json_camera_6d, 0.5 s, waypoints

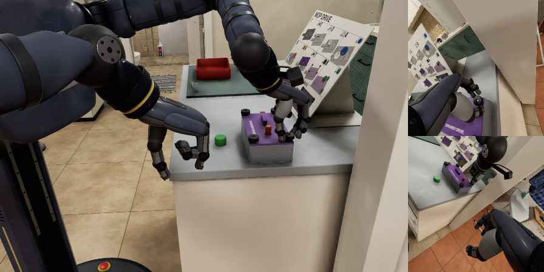R -34 49 528, 4 89 45, 90 -23 36, 27, tips 15 17 124, 15 75 125, 6 43 74, -10 41 66, -21 39 59. L 193 -5 737, 4 89 45, -86 26 -44, 26, tips 15 -26 124, 24 -66 125, 5 -67 126, -10 -42 56, -22 -41 51. Base. Camera 1286, -4 -89 -45
{"right": {"position": [-0.034, 0.049, 0.528], "rotation": [-0.428, -0.389, 0.816, 0.903, -0.229, 0.364], "gripper": 0.027, "thumb": [0.015, 0.017, 0.124], "index": [0.015, 0.075, 0.125], "middle": [0.006, 0.043, 0.074], "ring": [-0.010, 0.041, 0.066], "little": [-0.021, 0.039, 0.059]}, "left": {"position": [0.193, -0.005, 0.737], "rotation": [0.510, 0.371, -0.776, -0.859, 0.264, -0.438], "gripper": 0.026, "thumb": [0.015, -0.026, 0.124], "index": [0.024, -0.066, 0.125], "middle": [0.005, -0.067, 0.126], "ring": [-0.010, -0.042, 0.056], "little": [-0.022, -0.041, 0.051]}, "base": [0.000, 0.000, 0.000]}

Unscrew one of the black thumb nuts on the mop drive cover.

{"right": {"position": [-0.034, 0.049, 0.528], "rotation": [-0.427, -0.388, 0.816, 0.903, -0.228, 0.364], "gripper": 0.027, "thumb": [0.015, 0.018, 0.124], "index": [0.015, 0.075, 0.125], "middle": [0.006, 0.043, 0.073], "ring": [-0.010, 0.041, 0.066], "little": [-0.021, 0.038, 0.059]}, "left": {"position": [0.191, -0.006, 0.738], "rotation": [-0.482, 0.411, -0.774, -0.875, -0.184, 0.448], "gripper": 0.032, "thumb": [0.015, -0.023, 0.124], "index": [0.024, -0.070, 0.125], "middle": [0.006, -0.071, 0.125], "ring": [-0.010, -0.040, 0.064], "little": [-0.021, -0.040, 0.056]}, "base": [0.000, 0.000, 0.000]}
